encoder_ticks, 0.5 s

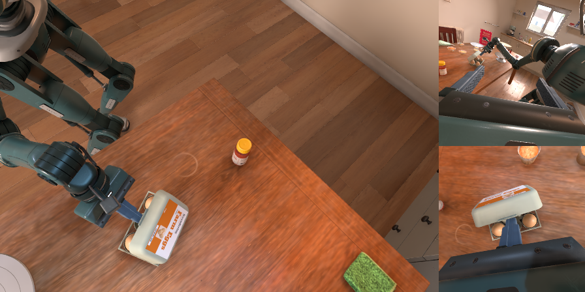R joints 3 38 34 102 -146 90 1, 424 -577 120, 50 -21 -84, -39 -92 0, 0. L joints 43 30 -19 101 -51 87 -43, 394 85 361, -35 -93 -8, -93 34 11, 110. Torso joints 366. Camera 562 -708 766, 5 45 -89, 99 6 9
2087,2478,2435,3209,382,3071,2065,0,2540,2394,1834,3195,1468,3037,1554,110,366

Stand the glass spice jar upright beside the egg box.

2267,2587,2264,3023,421,3071,2092,0,2541,2394,1834,3195,1468,3037,1554,110,366
